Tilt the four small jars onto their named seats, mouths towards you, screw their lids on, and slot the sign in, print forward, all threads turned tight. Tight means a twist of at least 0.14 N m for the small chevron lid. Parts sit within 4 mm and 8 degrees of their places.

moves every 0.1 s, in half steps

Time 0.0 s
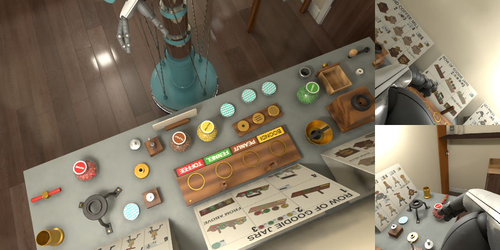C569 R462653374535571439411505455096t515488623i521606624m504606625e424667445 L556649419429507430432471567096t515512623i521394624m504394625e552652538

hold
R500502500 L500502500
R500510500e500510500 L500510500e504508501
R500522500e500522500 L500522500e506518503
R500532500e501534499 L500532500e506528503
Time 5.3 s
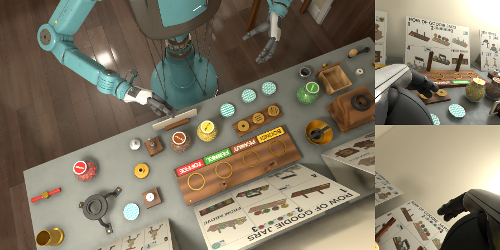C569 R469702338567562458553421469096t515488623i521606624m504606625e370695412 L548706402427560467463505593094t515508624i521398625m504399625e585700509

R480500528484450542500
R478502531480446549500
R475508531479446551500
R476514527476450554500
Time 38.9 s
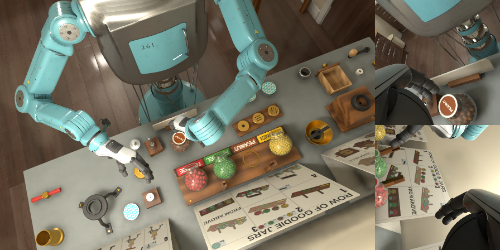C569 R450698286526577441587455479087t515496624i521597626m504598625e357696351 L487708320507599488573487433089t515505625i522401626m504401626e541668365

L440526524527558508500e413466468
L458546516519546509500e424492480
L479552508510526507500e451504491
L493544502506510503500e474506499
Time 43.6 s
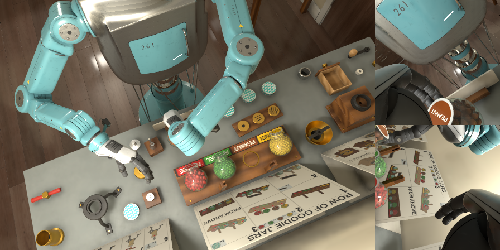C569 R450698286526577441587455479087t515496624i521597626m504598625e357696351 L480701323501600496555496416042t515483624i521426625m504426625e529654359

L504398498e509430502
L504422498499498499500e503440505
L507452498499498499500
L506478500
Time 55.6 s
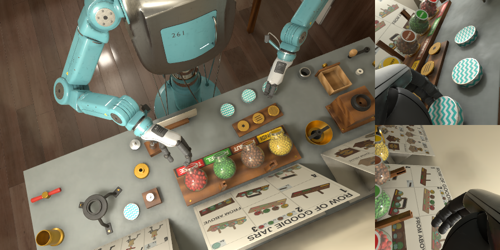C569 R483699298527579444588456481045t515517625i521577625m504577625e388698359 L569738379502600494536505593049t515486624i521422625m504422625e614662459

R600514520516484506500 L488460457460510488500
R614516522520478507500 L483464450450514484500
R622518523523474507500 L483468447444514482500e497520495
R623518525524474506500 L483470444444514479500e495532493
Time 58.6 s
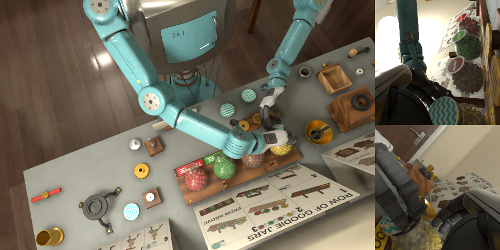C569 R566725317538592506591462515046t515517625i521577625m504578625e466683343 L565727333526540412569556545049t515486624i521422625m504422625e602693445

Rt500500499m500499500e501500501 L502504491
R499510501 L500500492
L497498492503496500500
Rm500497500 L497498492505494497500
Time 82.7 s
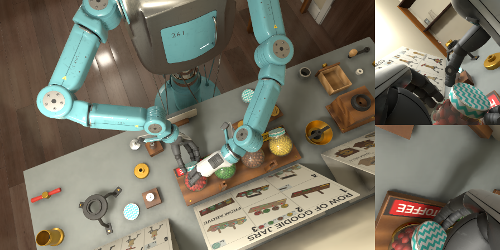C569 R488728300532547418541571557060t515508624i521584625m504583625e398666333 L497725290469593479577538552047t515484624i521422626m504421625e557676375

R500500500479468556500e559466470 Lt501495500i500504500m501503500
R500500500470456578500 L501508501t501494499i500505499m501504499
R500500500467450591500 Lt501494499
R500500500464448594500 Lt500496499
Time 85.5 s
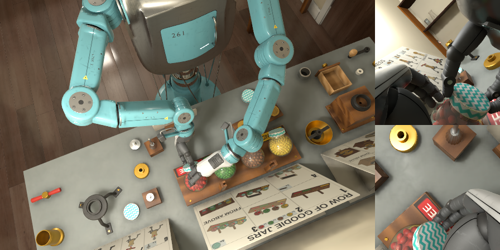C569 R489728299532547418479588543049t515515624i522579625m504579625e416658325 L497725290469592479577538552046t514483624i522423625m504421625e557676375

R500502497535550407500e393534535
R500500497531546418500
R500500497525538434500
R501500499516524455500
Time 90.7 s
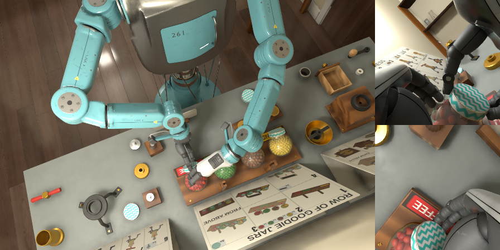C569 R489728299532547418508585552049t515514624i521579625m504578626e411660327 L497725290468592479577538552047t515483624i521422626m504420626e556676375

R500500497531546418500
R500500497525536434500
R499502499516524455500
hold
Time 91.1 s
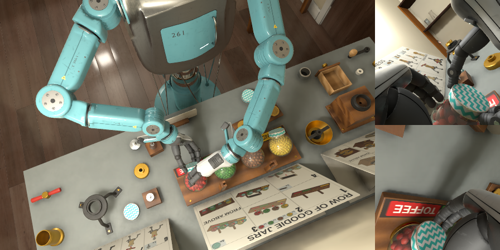C569 R489728299532547418553563557049t515514624i521579625m504578626e396666333 L497725290468592479577538552047t515483624i521422626m504420626e556676375

hold
R501500499
R501500499500500500500
Rt502516498i500490499m500494499
R500502500499498501500t501505500i500497500m500498500
R500502500497498503500t500499500i500501500m500501500
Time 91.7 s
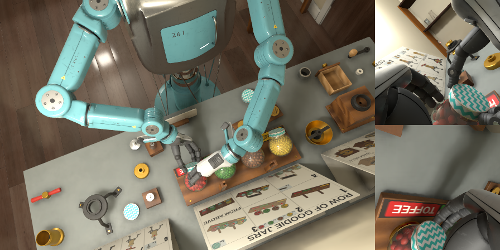C569 R489728299532547418553563557050t515514624i522579626m504578626e396667334 L497725290468592479577538552047t515483624i521422626m504420626e556676375

R500502497497498506500t500499500m500501500
R500500497497496506500t500499500i500502500m500502500
R501500499499496504500t500498500i500502500m500503500
R500502500499496507500t500495500i500505500m500507500
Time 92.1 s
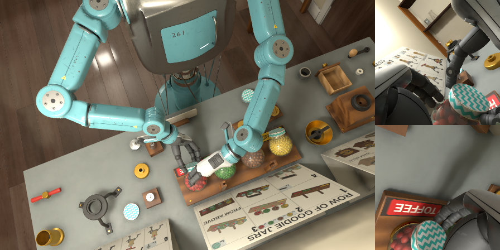C569 R489728299533547418549566557055t515511624i522582626m504581626e397666333 L497725290468592479577538552047t515483624i521422626m504420626e556676375

R499502501494494516500t500496500m500505500
R499502501490488529500t500498500i500502500
R500500503481474551500
R500500500474462571500
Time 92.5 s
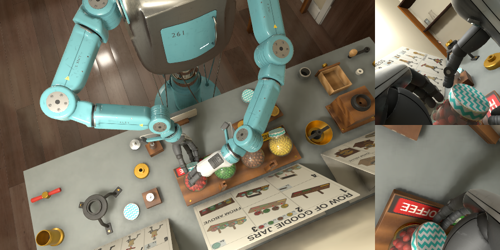C569 R489728300531547417528578555063t515508624i522585626m504585626e403663330 L497725290468592479577538552047t515483624i521422626m504420626e556676375

R500500500471456584500
R500500497469454585500m500500499e606462472
R500500497469452585500
R500498497471454584500
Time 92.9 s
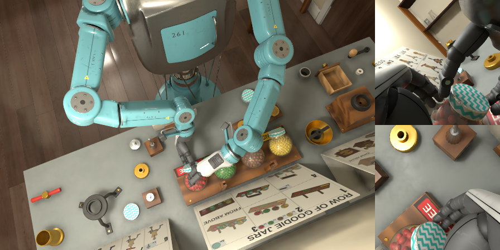C569 R489728299531547417461586534063t515508624i522585626m504585625e423656325 L497725290468592479577538552047t515483624i521422626m504420626e556676375

R500498500474462571500
R500500500482472553500
R500502500490486529500
R501500499496496510500
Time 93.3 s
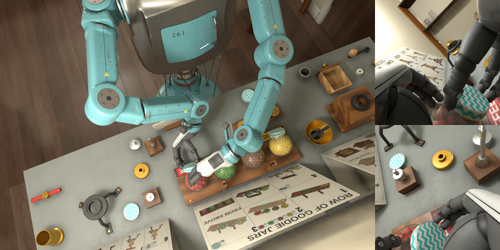C569 R489728299531547417426567510063t515508624i522585626m504585625e437654325 L497725290468592479577538552047t515483624i521422626m504420626e556676375

hold
R500500500500500500500
hold
Rt500505500i500496500m500495500
hold
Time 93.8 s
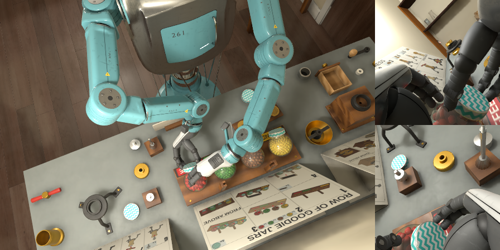C569 R489728299531547417426566510061t515509624i522584626m504584625e437654325 L497725290468592479577538552047t515483624i521422626m504420626e556676375

Rt500505500i500496500m500495500
Rt500504500i500495500m500495500
Rt500499500i500495500m500495500
Rt500501500i499500500m500500501
Rt500509499i499496499m500499499
Rt501517498i499492499m500497499
Rt501521497i500488498m500494498
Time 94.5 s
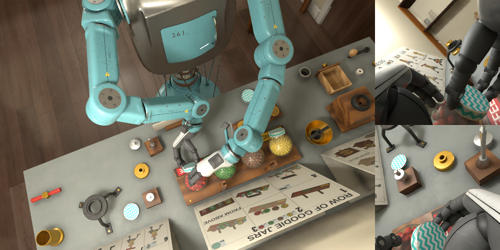C569 R489728299531547417426566510051t515514624i521579625m504579625e437654325 L497725290468592479577538552047t515483624i521422626m504420626e556676375

Rm500493499
R500502500504506490500t501520497i500486498m500491499
R500502500511516470500
R500504500521530444500
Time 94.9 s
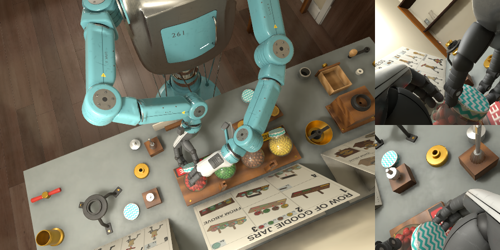C569 R489728299531547417437575519050t515514624i522578625m504578625e434655324 L497725290468592479577538552047t515483624i521422626m504420626e556676375

R500504497530542422500m500493498
R500502497533548409500
R500502497535550405500
R500502497534548412500e395530530
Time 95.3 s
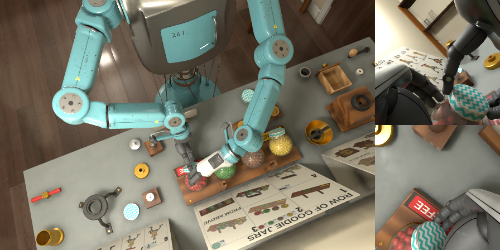C569 R489728299532547418505586551050t515514624i522578625m504578625e412660327 L497725290468592479577538552047t514483624i521422626m504420626e556676375

R500502497528542423500
R501502499521532441500
R500500500516522458500
R501500499511512472500
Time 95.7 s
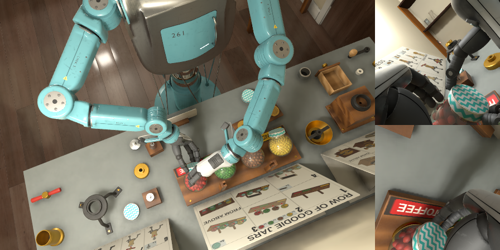C569 R489728299532547418546568557049t511514624i522578625m504579625e398665332 L497725290468592479577538552047t514483624i521422626m504420626e557676375

Rt506520497i498488498m500491498 Lt503499500
R500500500501502496500
Rt508520497
Lt502498500i499503499m501503499
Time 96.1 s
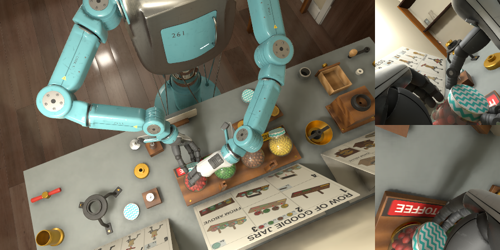C569 R489728299532547418549566557049t512514624i522578625m504579625e397666333 L497725290468592479577538552047t515483624i521422626m504420626e556676375

Rt506516498i499491499m500494499 Lm500503499
R501502499501498501500t501505500i500497500m500498500 Lt500499500i500501500m500501500
R501502499500498503500t499500500i500501500m500501500 L501502501t500501500i500499500m500499500
R500502500499498504500t499499500i500501500m500501500 L501486501t500502500i500498500m500498500
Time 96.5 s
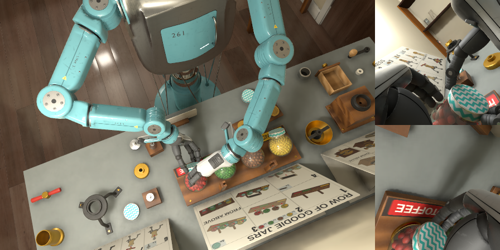C569 R489728299532547418547567557052t512513624i523580626m504581625e397666333 L497725290469593479577538552048t514483624i521421625m504419626e557676375

R500500500499498504500t500498500i500502500m500502500 L503462503499502499500t500503500i500498500m500498500
R500500500499496504500t500498500i500502500m500502500 L517434505490504496500t500506500i500495500m500495500
R499498501499498504500t501494500i500506500m500506500 L535420512481506491500t501510500i500491500m500492500
R495492514500502497500t502493500i499507500m500507500 L559434537468510485500m500494500e606458531
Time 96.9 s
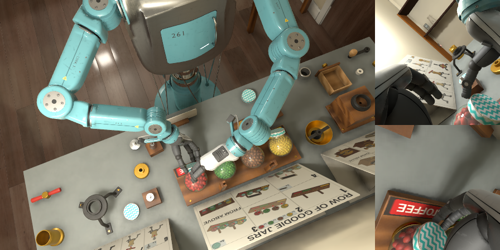C569 R489728300532547418545569557061t512509624i523584626m503585625e398665332 L502711291473592471580539545063t515491624i521414626m504413626e566670376

R492482530505506488500t503495500 L571456564459514480500i500496500
R488462532514514478500i499503500m501502500 L576478589458518475500
R487440521522520469500 L572496605462520471500
R491430498530528457500 L570512611470522470500e593468579
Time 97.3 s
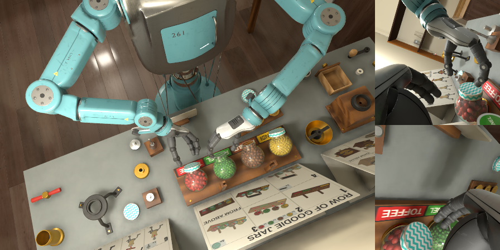C569 R486719305532551420562552558068t514505624i522588626m504588625e391664336 L518707310484584447592532524068t515494624i521412626m504411626e591663390

R496430478537536450500 L566520613481522470500e578472581
R495430466541542445500 L561524611494524471500e564482579
R491428462541546445500 L558528612504524471500e551482572
R488430465541548448500 L557534610517526472500
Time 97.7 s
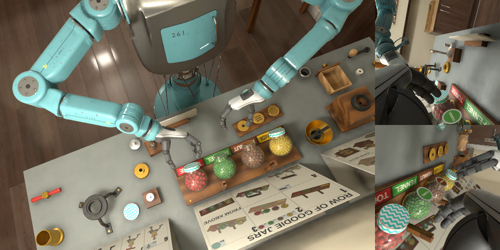C569 R485704298529562428590506542068t514505624i521588626m504588625e383661341 L531712333493584446599513507068t515494624i521412626m504411626e606658407

R486428468540548450500 L554536608528526474500
R480428477538550451500 L551538602538528478500
R476428484539552454500 L548540599546528482500
R474436493535550458500 L545544594552528484500
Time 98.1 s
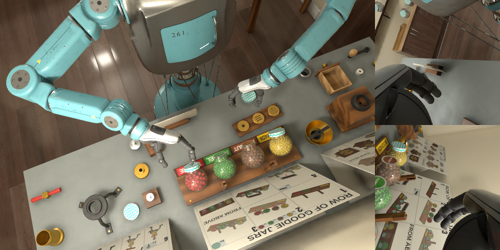C569 R481689294527572437594467504068t514505624i521588626m504588625e377661346 L541720356498596472599499489068t515494624i521412626m504411626e610656416

R473444500529544464500 L542550591553526489500
R475456507521530476500 L535558580544520493500e499514499
R479468511512518487500 L529560566530514497500e500518506
R486482509505508494500 L518556540515508498500e497520500
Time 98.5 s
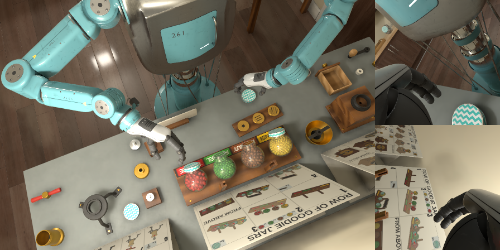C569 R476681296527576441587455480068t514505624i521588626m504588625e373661350 L548732372499600498597500476068t515494624i521412626m504411626e610659417

L508546518507504498500
R499498499 L502528504
L500512500
hold
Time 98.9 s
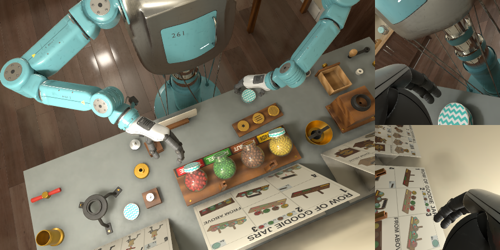C569 R475680296527577442587454480068t514505624i521588626m504588625e372660350 L548737373500600500597500475068t515494624i521412626m504411626e610662416

hold
hold
L500508500
L500518500
L500524500501500501500
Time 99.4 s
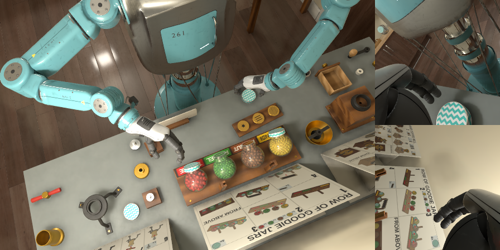C569 R475680296527577442587454480068t514505624i521588626m504588625e372660350 L548739373500600500597500475068t515494624i521412626m504411626e609663416

L500526500
L500524500
L500520500
hold
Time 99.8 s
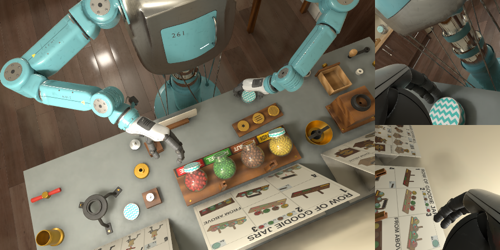C569 R475680296527577442587454480068t514505624i521588626m504588625e372660350 L548744373499600501597501475068t515494624i521412626m504411626e609665415

L500504500
hold
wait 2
Rt501506500i500495500m500494500 Lt500494500i500504500m500505500
Rt501511500i500490500m500489500
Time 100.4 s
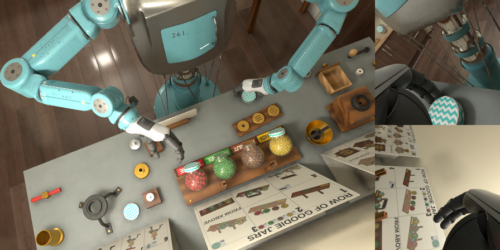C569 R475680296527577442587454480062t515508624i521585626m504585625e372660350 L548744373500600500597501475063t515491624i521414626m504414626e608666415

Rt501502500i499500500m499500500 Li500504500m500505500
Rt500507500i500497500m500499500 Lt500496500i500505500m500505500
Rt500501500i500497500m500497500 Lt500496500i500505500m500506500
Rt500504500i500496500 Lt500496500i500505500m500506500
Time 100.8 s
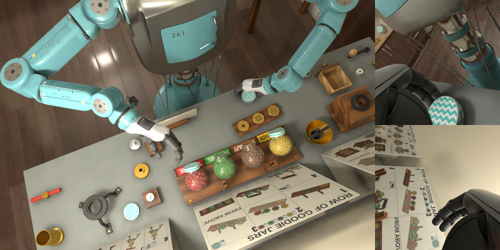C569 R475680296527577442587454480051t515514624i521580626m504581626e372660350 L548744373500600500597501475053t515487624i521419626m504420626e608666415

Rt500502500i500495500m500495500 Lt500501500i500505500m500501499
Rt500507499i500495499m500498499 Lt500494500m500502499
Rt500501500i500498500m500498500 Lt500485498i500507499m500504499
Rt500504500i500496500m500497500 Lt501478497i500510499m501506499
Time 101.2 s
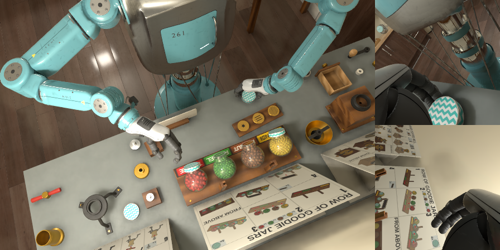C569 R475680296527577442587454480044t515518624i521576625m504577625e372660350 L548744373500600500597500475050t515486624i521421626m504421625e608666415

R511502502t500498500i500501500m500499500 L499490499i499511498
R531504504503498503500i500501500m500501500 L498472496499498499500t501479497i499513498m500509499
R556508507507492507500m500501500 L495458485490494496500
R580514510513484512500e566512441 L487456467476488494500m500509498
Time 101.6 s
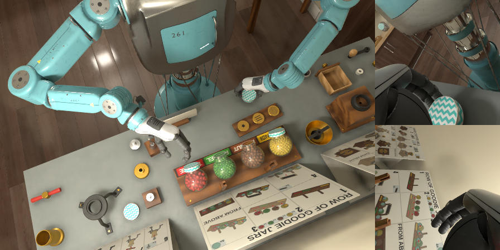C569 R484682297527580446589458482045t515517624i521577625m504577625e377663345 L547738371502600495598497478049t515485624i521421625m503421626e609663416

R598522513519476515500 L482460451460482494500e511470512
R610528513524468516500 L480464444452476494500
R615536512526464516500 L477468442445474496500
R615540512526462516500 L476470440443476497500
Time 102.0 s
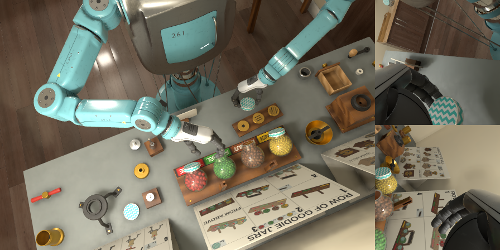C569 R507689301526590467596471497045t515517624i521577625m504577625e398664332 L543731358510592461599488498049t515486624i521421625m503421625e611659419

R613546512526462513500 L474470439443478500500
R610554513529462510500 L474474436441480503500
R605562511529462507500 L477478436441480506500
R598570507526462504500 L480480436442482507500
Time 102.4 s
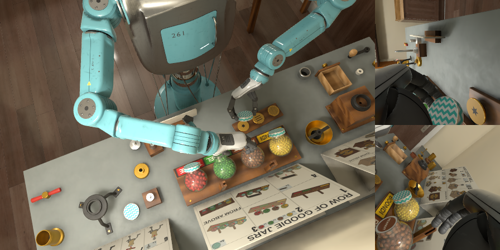C569 R529701305525597493595477519045t515517624i521577625m504577625e425667326 L539724343516570430598493516049t515486624i521421625m503421625e610668421

R585574507523466502500 L484484434446484506500
R567576506518474500500 L489492434455488505500
R544570505511484499500 L497500438466492505500
R521558500 L506510452482496502500
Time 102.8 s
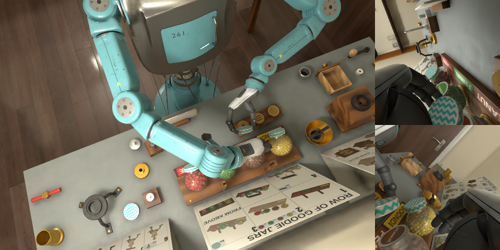C569 R542716307524596510591474532045t515517624i521577625m504577625e450673331 L537722330520548415597503524049t515486624i521421625m503421625e604684423

R504540498 L510516468
hold
R499504499
hold
hold
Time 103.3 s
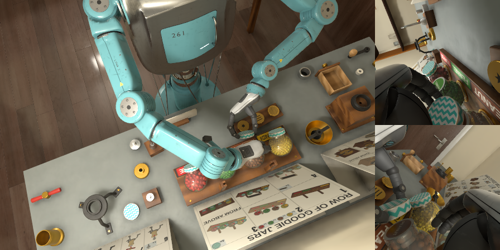C569 R542720307525597509591474532045t515517624i521577625m504577625e452675332 L538724327520547414597503524049t515486624i521421625m503421625e603686422

hold
hold
hold
R501498499
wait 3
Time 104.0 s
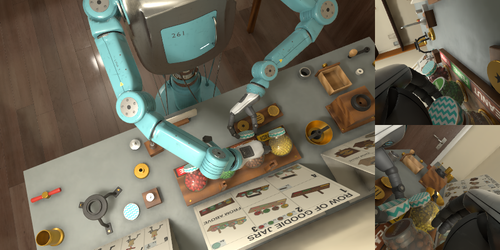C569 R542719306525597509591474532045t515517624i521577625m504577625e452675332 L538724327520547414597503524049t515486624i521421625m503421625e603687422

R497512500500498500500 L504506490499500499500
R497524500 L508512483496500499500
R497528500 L507512480
R500522500 L508508483
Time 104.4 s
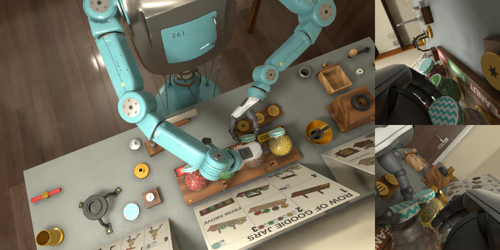C569 R542724307525597509591474533045t515517624i521577625m504577625e453677333 L540726323521546413597503524049t515486624i521421625m503421625e602688422

R500516500 L505506486
R500512500 L502506489
L500506492
R497510500 L498504493
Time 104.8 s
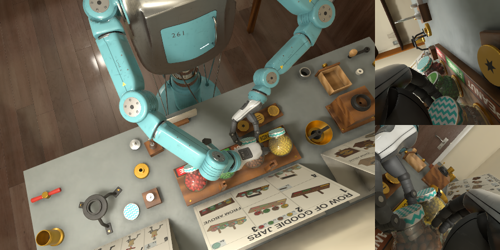C569 R542724307525596509591473533046t515517624i521577625m504578625e453677334 L540727321520545413597503524049t515486624i521421625m503421625e601688420

Rt500500501 L495502493500496497500
Rm500498500 L495500493501492496500
L497502495503488494500
Rm500497500 L497502495501486493500
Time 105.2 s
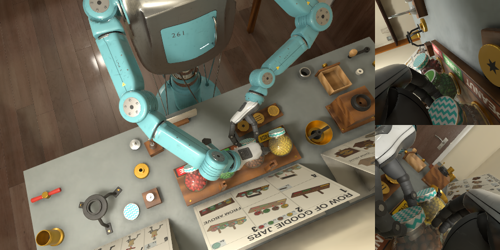C569 R542725307525596509591473533046t515516625i521577625m504578625e453678334 L539727320528545415595499531049t515486625i521421625m503421625e599690418

L500504494503488494500
L501504493
Rm500496500 L501502496501498499500
Rt500501500
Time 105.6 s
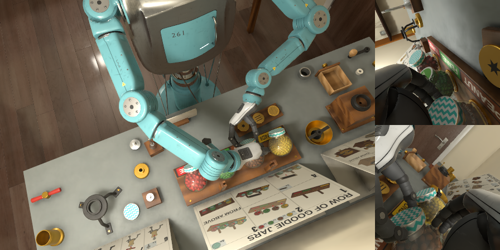C569 R542724307525596509591473533046t515516625i521577625m504578626e453678334 L540728320532546417594497535049t515486625i521421625m503422625e597691417

hold
Rm500496499
hold
Rt500501499m500495499 L501500496504506490500
L501500496513516471500
L498500496523530448500
